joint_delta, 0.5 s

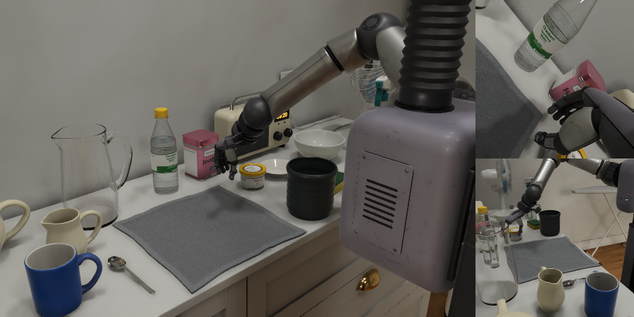R joints 121 31 33 96 -113 -32 83, 594 -144 57, 3 0 -100, 100 -3 3, 30, tips 13 18 104, 18 61 105, 3 61 105, -10 62 102. Torso joints 723. Camera -201 529 516, 69 -62 -38, -67 -74 0

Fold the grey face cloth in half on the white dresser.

R439486506475428495582501t500500500i500500500m500500500r500500500
